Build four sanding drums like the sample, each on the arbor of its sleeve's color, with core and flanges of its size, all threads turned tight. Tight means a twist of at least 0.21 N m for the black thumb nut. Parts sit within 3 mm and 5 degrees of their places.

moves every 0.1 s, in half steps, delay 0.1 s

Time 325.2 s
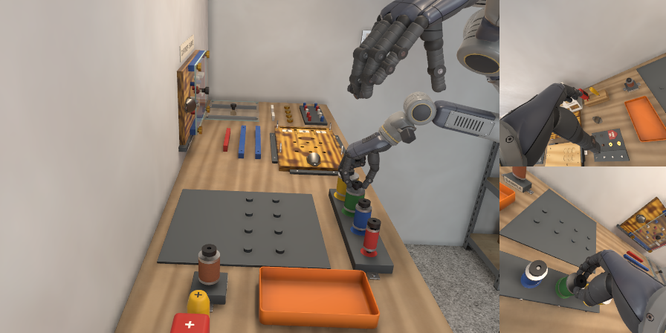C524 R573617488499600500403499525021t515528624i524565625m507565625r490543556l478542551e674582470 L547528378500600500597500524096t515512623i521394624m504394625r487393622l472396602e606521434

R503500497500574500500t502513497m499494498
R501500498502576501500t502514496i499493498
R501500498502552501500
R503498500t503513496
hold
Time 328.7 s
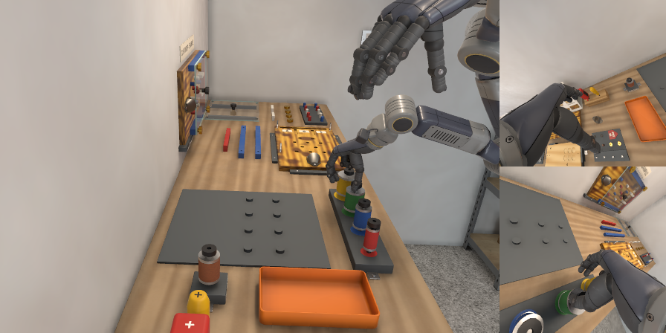C524 R564617492500600500432500574046t519513624i524574625m506574625r490541566l479539559e657591474 L547529378500600500597500524096t515512623i521394624m504394625r487393622l472396602e606521434

R530498530
R541500516t494502500
R542502493t493498500
R536502472t493495500
R516502459t495492501
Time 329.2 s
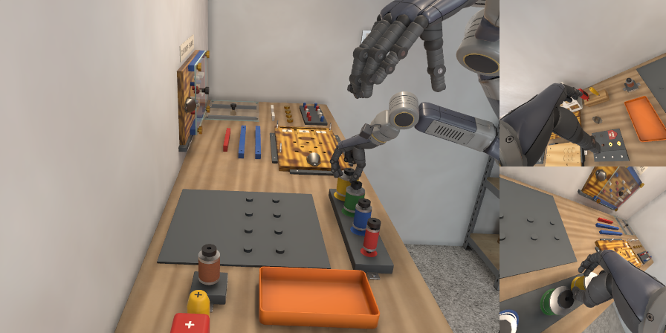C524 R570617498499600500433500574032t517527623i524574625m506574625r490541566l479539559e663588470 L548528379500600500597500524096t515512623i521394624m504394625r487393622l472396602e606521434

R494500454t499491501
R475500464t502492501
R460500480t507495501
R459500503t510501501
R465498523t510507501
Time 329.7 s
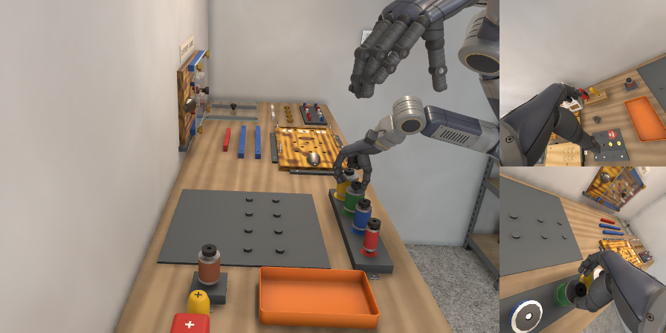C524 R568618490500600500432500574049t508510624i524574625m506574625r490541566l479539559e661590472 L548528378500600500597500524096t515512623i521394624m504394625r487393622l472396602e606521434

R486498540t505511500
R509500543t501512499
R530500532t497510499
R543500517t494505499
R543500491t492500500
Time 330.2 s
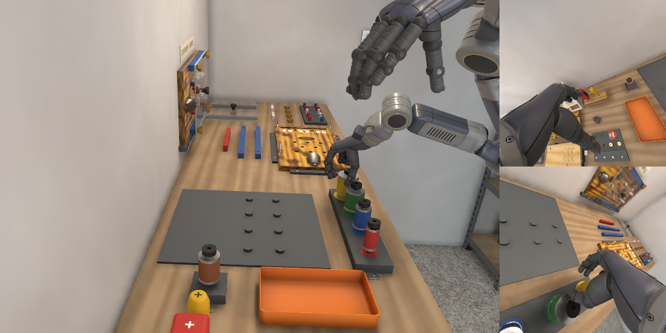C524 R565618498500600500433500574035t522523624i524574625m506574625r490541566l479539559e659590471 L547529378500600500597500524096t515512623i521394624m504394625r487393622l472396602e606521434

R534500471t493496501
R514502457t496493501
R494500457t499493501
R474500466t503492501
R460500480t507495501
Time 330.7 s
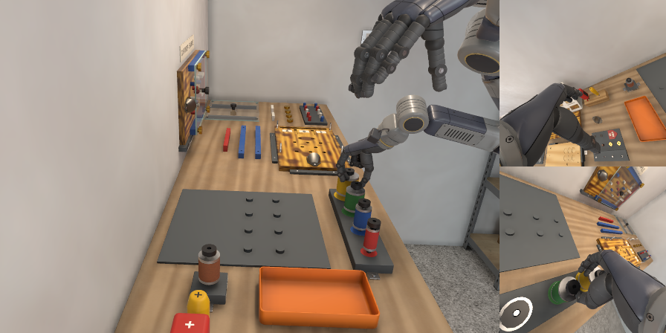C524 R572618492500600500433500574037t507522623i524574625m506574625r490541566l479539559e666587470 L548528378500600500597500524096t515512623i521394624m504394625r487393622l472396602e606521434

R459500503t510501501
R467498525t510508500
R486498540t506511500
R506498543t501513499
R529498534t497510499e522488476
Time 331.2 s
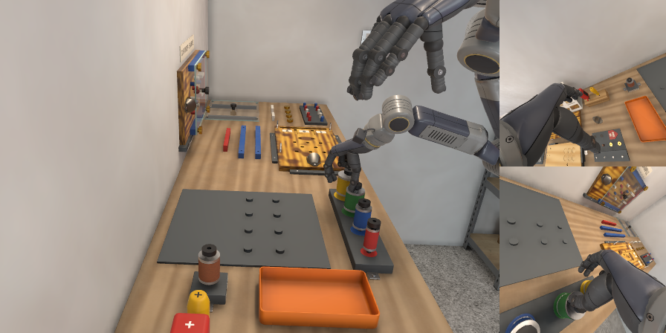C524 R563618493500600500432500574045t521513625i524574625m506574625r490541566l479539559e657591473 L547529378500600500597500524096t515512623i521394624m504394625r487393622l472396602e606521434

R543500517t493505499e537480471
R543500491t492500500e542478480
R536500472t493496501e538482498
R514502460t496492501e520492511
R496502458t499491502
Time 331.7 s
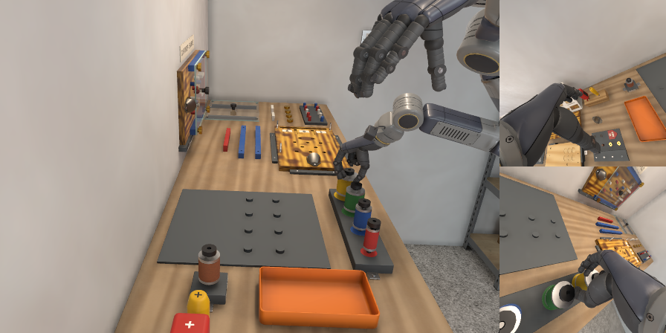C524 R572618496500600500433500574031t514528623i524574625m506574625r490541566l479539559e666587468 L548528379500600500597500524096t515512623i521394624m504394625r487393622l472396602e606521434

R491500470t502491501
Rt507494501
Rt508497501
Rt508500501
Rt507502500
